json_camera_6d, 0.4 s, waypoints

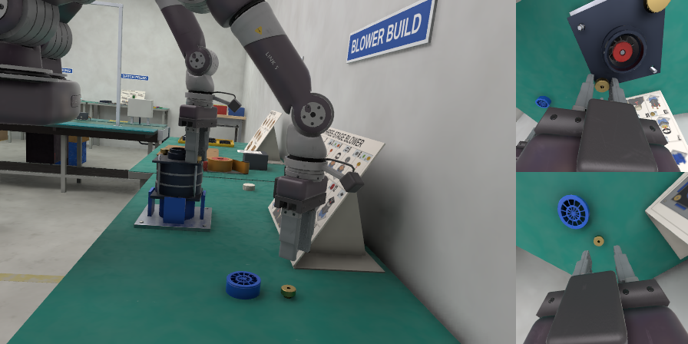R 63 127 659, -10 98 18, 53 -10 84, 43. L -150 -37 950, -9 98 18, 40 -13 90, 31. Base. Camera 326, 9 -98 -18
{"right": {"position": [0.063, 0.127, 0.659], "rotation": [-0.842, -0.177, 0.510, 0.531, -0.100, 0.842], "gripper": 0.043}, "left": {"position": [-0.150, -0.037, 0.950], "rotation": [-0.910, -0.157, 0.384, 0.405, -0.133, 0.905], "gripper": 0.031}, "base": [0.000, 0.000, 0.000]}

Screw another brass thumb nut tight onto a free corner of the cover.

{"right": {"position": [0.064, 0.127, 0.659], "rotation": [-0.842, -0.177, 0.510, 0.531, -0.100, 0.842], "gripper": 0.043}, "left": {"position": [-0.149, -0.037, 0.950], "rotation": [-0.564, -0.204, 0.800, 0.820, -0.031, 0.571], "gripper": 0.001}, "base": [0.000, 0.000, 0.001]}
